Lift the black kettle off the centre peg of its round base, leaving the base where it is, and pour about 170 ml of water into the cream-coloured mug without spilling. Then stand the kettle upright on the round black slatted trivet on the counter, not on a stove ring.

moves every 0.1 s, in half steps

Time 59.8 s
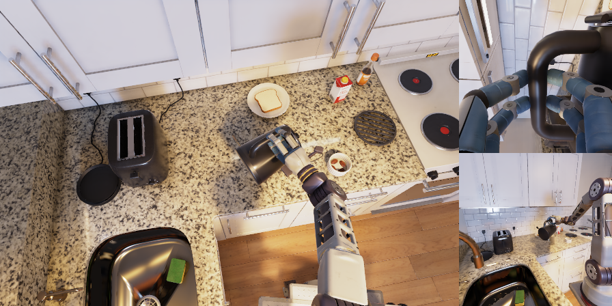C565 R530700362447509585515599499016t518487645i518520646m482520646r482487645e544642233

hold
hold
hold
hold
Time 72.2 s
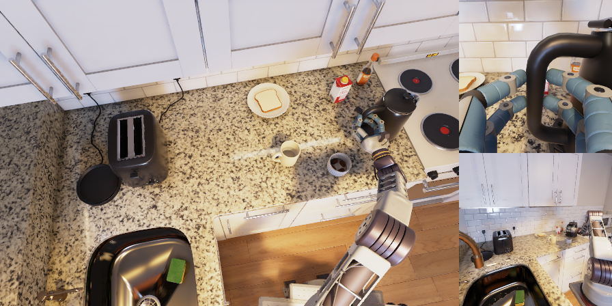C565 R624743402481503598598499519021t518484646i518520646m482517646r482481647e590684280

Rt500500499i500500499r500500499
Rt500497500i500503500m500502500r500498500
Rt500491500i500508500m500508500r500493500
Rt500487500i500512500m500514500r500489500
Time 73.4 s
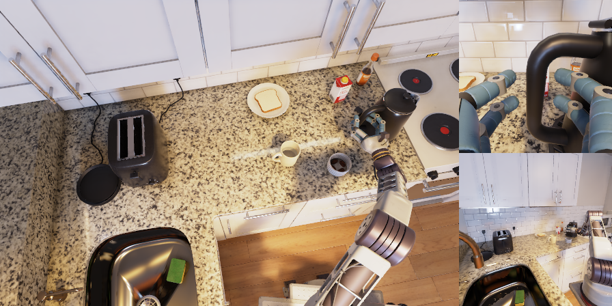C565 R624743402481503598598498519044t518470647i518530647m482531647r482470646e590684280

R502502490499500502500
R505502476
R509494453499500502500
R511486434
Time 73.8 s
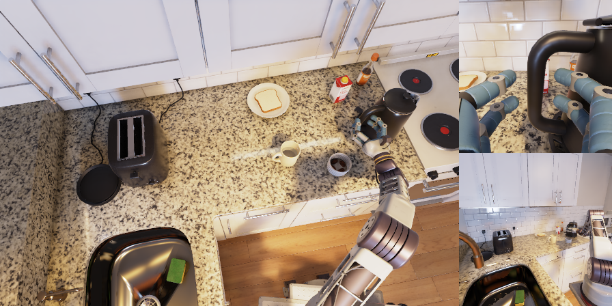C565 R625743396481503598598500519044t518470647i518530647m482531647r482470646e591681277

R515472421
R517460417
R515450425
R512452442
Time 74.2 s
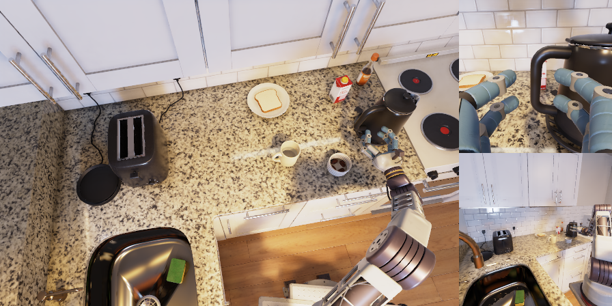C565 R628734379482503598598500518044t518470647i518530647m482531647r482470646e590671265

R507462461
R506476478
R502488492
R501496498
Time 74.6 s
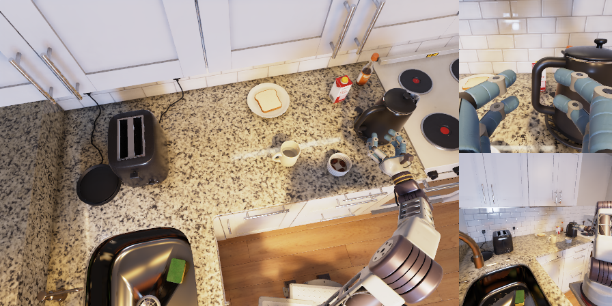C565 R629729373481504598598500519044t518470647i518530647m482531647r482470646e589666260

hold
hold
hold
hold
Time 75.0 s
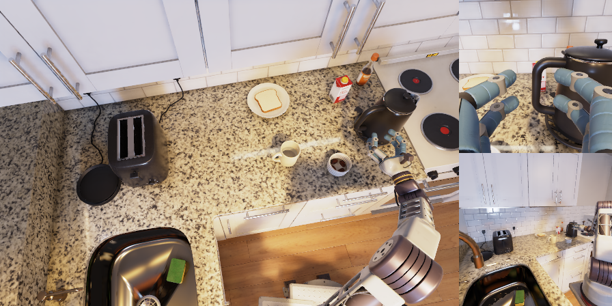C565 R629728373481504598598500519044t518470647i518530647m482531647r482470646e589666260

hold
R501500503
hold
R500500500
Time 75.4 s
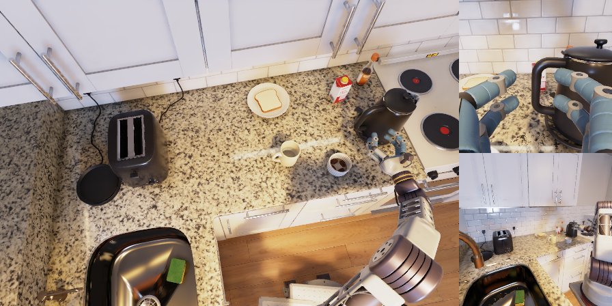C565 R629728374481504598598500519044t518470647i518530647m482531647r482470646e589667261

hold
hold
hold
hold
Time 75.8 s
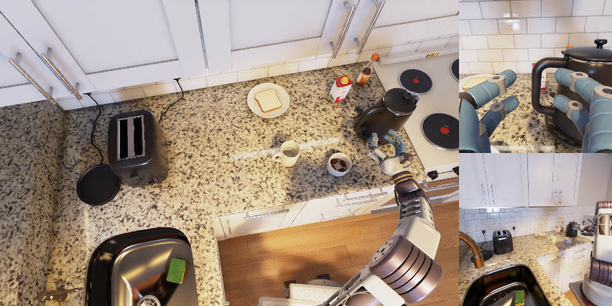C565 R629728374481504598598500519044t518470647i518530647m482531647r482470646e589667261

hold
hold
hold
hold
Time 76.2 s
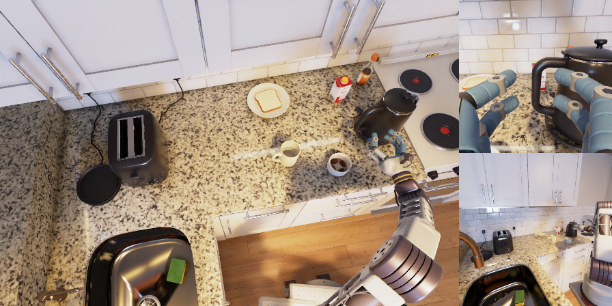C565 R629728374481504598598500519044t518470647i518530647m482531647r482470646e589667261

hold
hold
hold
hold
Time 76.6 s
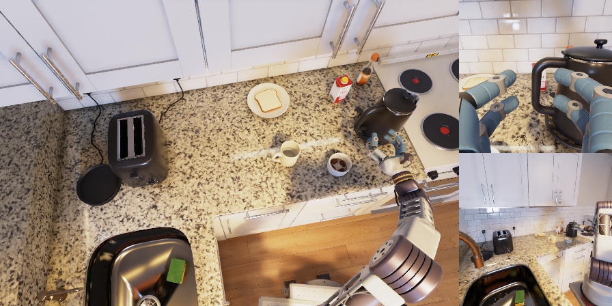C565 R629728374481504598598500519044t518470647i518530647m482531647r482470646e589667261

hold
hold
hold
hold
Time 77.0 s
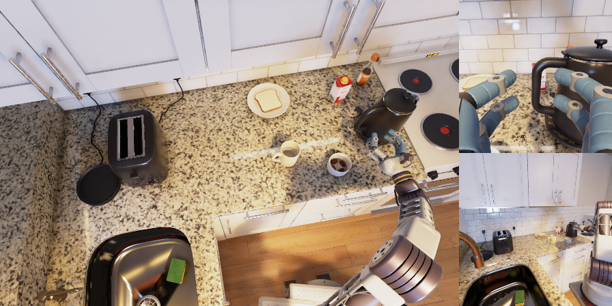C565 R629728374481504598598500519044t518470647i518530647m482531647r482470646e589667261

done
